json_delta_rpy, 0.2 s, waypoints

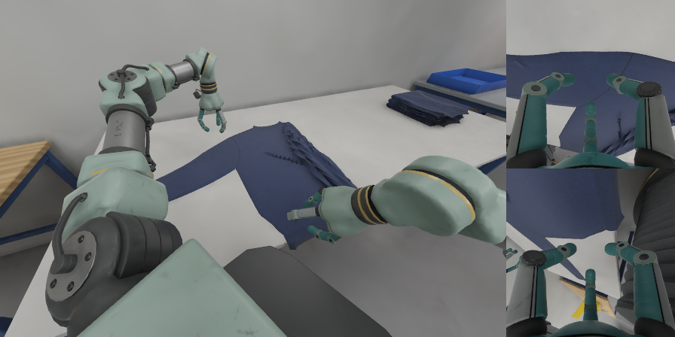R 335 103 123, 3 54 -84, -94 -26 -20, 50, tips 0 -33 146, 28 17 146, -29 16 146. L 481 607 118, 0 0 -100, 86 51 0, 55, tips 0 35 147, 31 -18 147, -30 -18 147. Base. Head 41 43. Camera 89 57 487, 55 47 -68, 65 -76 0

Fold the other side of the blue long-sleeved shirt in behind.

{"right": {"position": {"x": -3.5, "y": -16.7, "z": -11.7}, "rotation": {"roll": 10.1, "pitch": -4.9, "yaw": 11.9}, "thumb": {"thumb_x": 0.0, "thumb_y": -0.6, "thumb_z": -0.2}, "index": {"index_x": -0.4, "index_y": -0.2, "index_z": 0.2}, "middle": {"middle_x": -0.3, "middle_y": 0.1, "middle_z": 0.1}}, "left": {"position": {"x": 3.1, "y": 0.8, "z": -14.9}, "rotation": {"roll": 0.2, "pitch": 0.4, "yaw": 0.5}, "thumb": {"thumb_x": 0.0, "thumb_y": -0.3, "thumb_z": 0.3}, "index": {"index_x": -0.2, "index_y": -0.5, "index_z": 0.1}, "middle": {"middle_x": -0.9, "middle_y": -0.2, "middle_z": -0.1}}, "base": {"forward": 0.0, "left": 0.3, "turn_left": 0.0}, "head": {"pan": -0.4, "tilt": 0.0}}
